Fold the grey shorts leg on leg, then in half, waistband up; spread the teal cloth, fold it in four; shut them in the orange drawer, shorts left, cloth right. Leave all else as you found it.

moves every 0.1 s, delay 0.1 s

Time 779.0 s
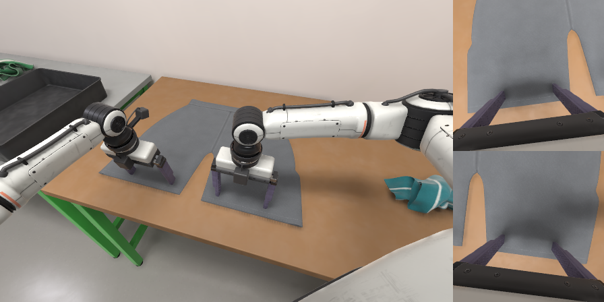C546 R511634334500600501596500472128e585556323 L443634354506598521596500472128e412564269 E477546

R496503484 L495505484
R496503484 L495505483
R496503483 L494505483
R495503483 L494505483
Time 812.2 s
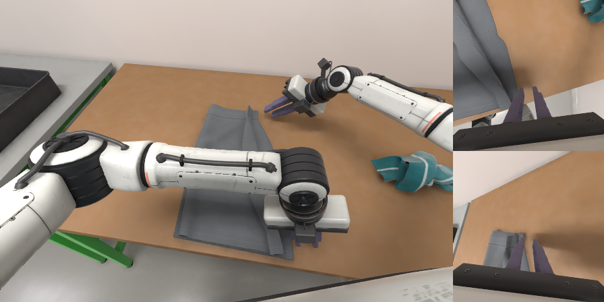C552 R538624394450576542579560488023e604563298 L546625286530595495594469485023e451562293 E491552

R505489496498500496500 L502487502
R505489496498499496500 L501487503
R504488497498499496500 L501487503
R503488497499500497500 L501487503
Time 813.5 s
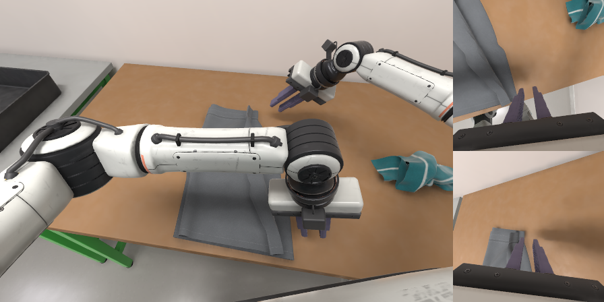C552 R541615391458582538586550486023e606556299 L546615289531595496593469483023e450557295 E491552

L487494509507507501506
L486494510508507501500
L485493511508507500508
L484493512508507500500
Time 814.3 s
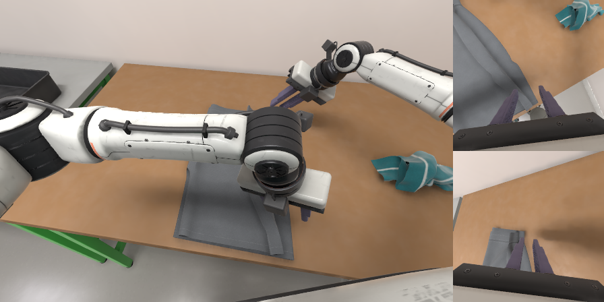C552 R541615391458582538585550486023e606556299 L533609299531594511587477456056e438551297 E491552

L481498518509510500508e477492498
L481499518508512499500e472494496
L481500518506514498509
L481501519505515498500
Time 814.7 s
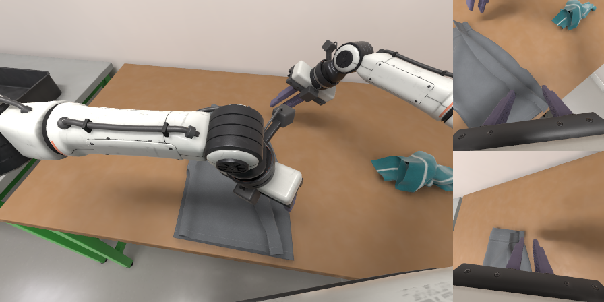C552 R541616391458582538585550486023e606556299 L525608306534592519579483440073e427548296 E491552

L482502519505515498509
L482502520505515498500
L481503520505514498508
L481504520505514497500
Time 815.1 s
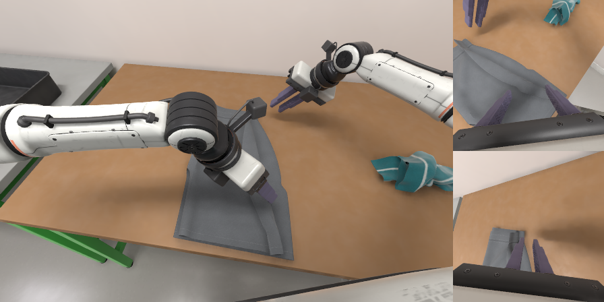C552 R541616391458582538585550486023e606556299 L517609314542589517562486423091e414549292 E491552

L483505520505514497507
L484505520505513498500
L485506519505513498506
L485506519505512498500
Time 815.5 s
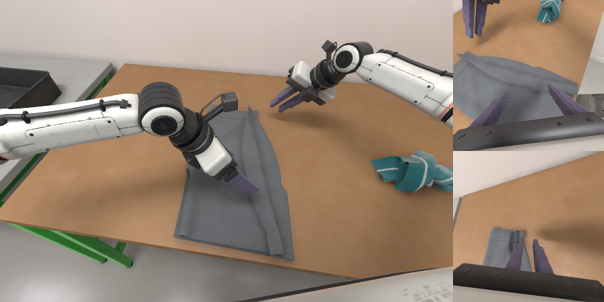C552 R541616391458582538586550486023e606556299 L509611323549586514544490411106e406551288 E491552

L486507518504511499506
L487507517504510499500
L488507516504510498505
L489508515503510498500
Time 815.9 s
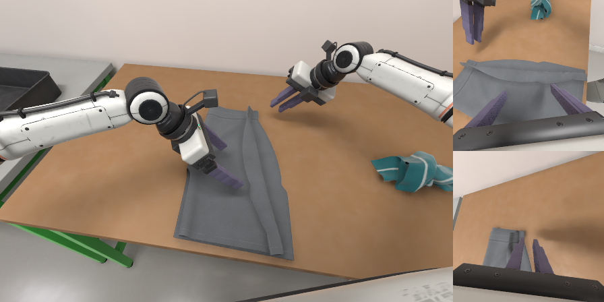C552 R541616391458582538586550486023e606556299 L503614331553584511528495404118e403553285 E491552

L490508515503509499505
L490508514503508499500
L491507513503507499500
L495504508502504499500
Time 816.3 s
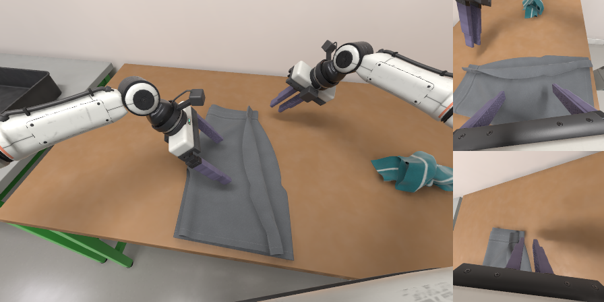C552 R541616391458582538586550486023e606556299 L499617337556582507514498401128e403557284 E491552

hold
L500500500
hold
R499500499500500500503 L500500499
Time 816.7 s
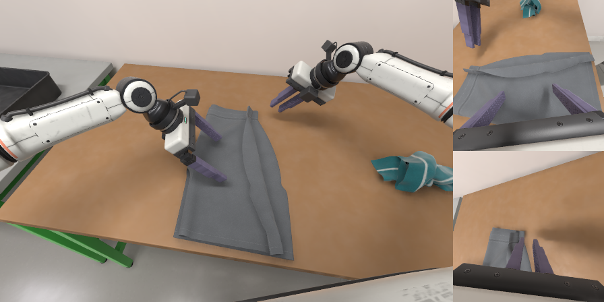C552 R541616391458582538586550486023e606556299 L497618340557582506511500401128e404558284 E491552

R496499497499499499500 L504499497498497500500e500495502
R493499494499499497506 L507498494496494501495
R490498492499499496500 L509497493495492501500
R490498491498498496510 L509496492495492500493
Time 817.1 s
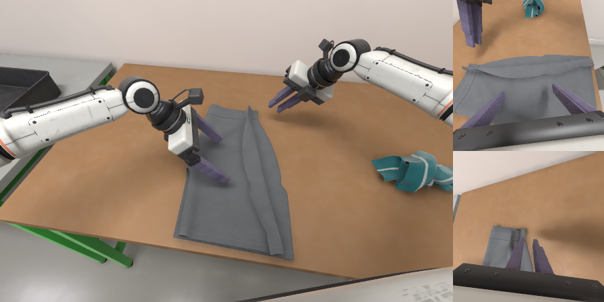C552 R539615389460584537587547486028e606556300 L499617338556582507517496401128e404556285 E491552

R491499491498498495500 L509497492495492500500
R491499492499499495504e496493505 L509497492495492500500
R491499492498499495500 L509497492494491500497
R490498491498498495505 L509497492494490500494
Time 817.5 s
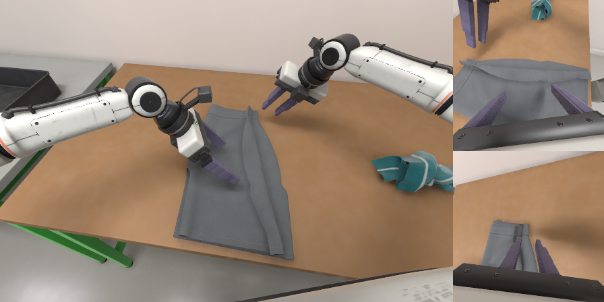C552 R535614385466587534590541487037e604554301 L503616334555583507529489405118e405555286 E491552

R490499490498498495500 L509497492494490500500
R491499491498499495505 L510498491494490500496
R490498491498499494500 L511498491493489501500
R489499490498498494505 L511498491492488501496
